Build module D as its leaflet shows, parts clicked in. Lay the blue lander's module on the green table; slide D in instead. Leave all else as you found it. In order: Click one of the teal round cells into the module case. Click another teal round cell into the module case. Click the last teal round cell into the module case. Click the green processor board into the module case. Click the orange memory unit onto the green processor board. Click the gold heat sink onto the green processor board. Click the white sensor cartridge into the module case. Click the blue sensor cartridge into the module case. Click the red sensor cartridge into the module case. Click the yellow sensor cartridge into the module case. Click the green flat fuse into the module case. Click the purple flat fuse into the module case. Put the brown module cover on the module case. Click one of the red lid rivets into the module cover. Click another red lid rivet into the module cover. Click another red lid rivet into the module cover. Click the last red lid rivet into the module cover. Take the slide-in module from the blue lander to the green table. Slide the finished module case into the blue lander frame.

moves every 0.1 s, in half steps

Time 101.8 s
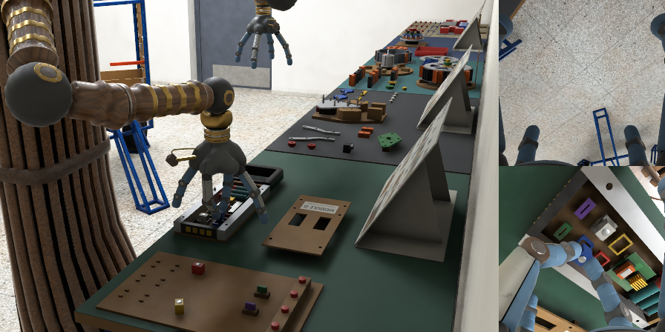C520 R479641567500600501539499592010t500486678i617500677m500515679r385500677e408552493 L512597832500600500465500406195t500610679i610500679m500390679r390500679e523526729

R498514499
R498512499
R497512498
R497516498
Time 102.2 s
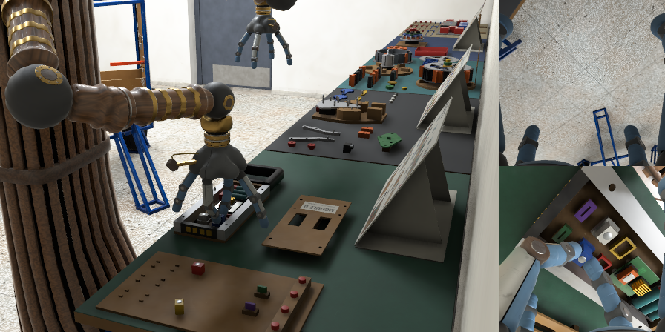C520 R479644567500600501539499592010t500486678i617500677m500515678r385500677e407553493 L512597832500600500465500406195t500610679i610500679m500390679r390500679e523526729

R498518499
R497520498
hold
hold
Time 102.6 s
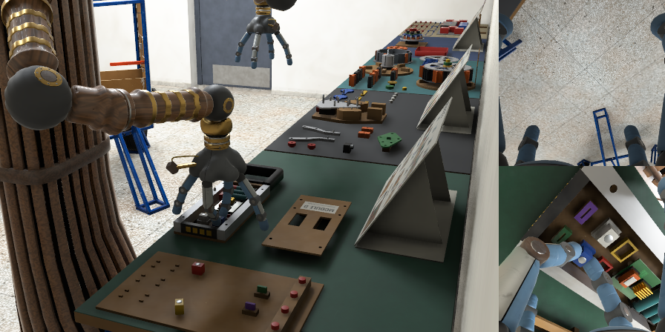C520 R479645567500600501539499592009t500486678i617500677m500515678r385500677e407554494 L512597832500600500465500406195t500610679i610500679m500390679r390500679e523526729

R498504499t500512494m500482490
R498496499t500504498m500494497
R497496501t500500499m500501500
Rt500499499
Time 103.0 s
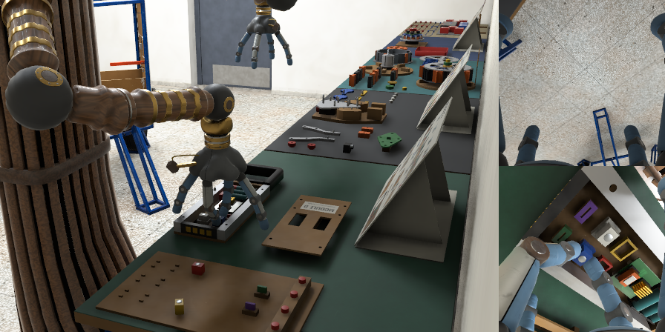C520 R479645567500600501539499592011t500485679i617500677m501516679r385500677e407553494 L512597832500600500465500406195t500610679i610500679m500390679r390500679e523526729

R497498501t500499499m500501499
Rt500498499m500502499
Rt500499500
Rt500499500
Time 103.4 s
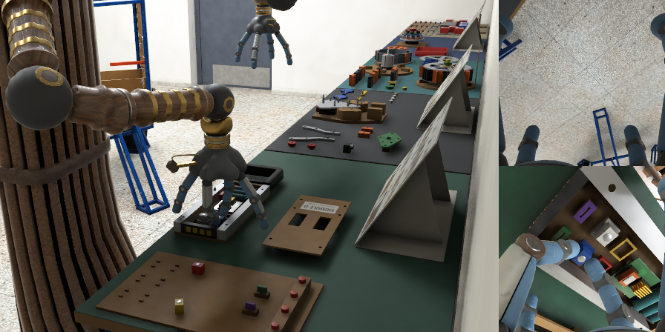C520 R479644567500600501539499592016t500482678i617500677m501518678r385500677e407553494 L512597832500600500465500406195t500610679i610500679m500390679r390500679e523526729

R498496499
R497482498i507500496r493500497
R496468492t500497501i517500491m500503501r483500491
R492464468i521500487r477500486
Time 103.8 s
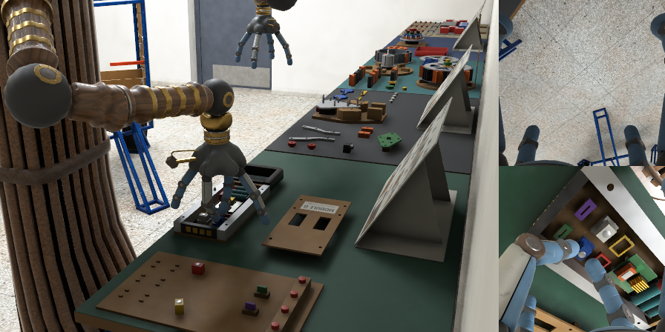C520 R479642567500600501539499592017t500482678i620500675m501519678r381500676e407552493 L512597832500600500465500406195t500610679i610500679m500390679r390500679e523526729

R489468440i519500487r480500487
R485480418500498500500i511500491r486500489
R482492404t500499500i510500492r492500493e447458467
R483500400500498500500i505500496r496500497
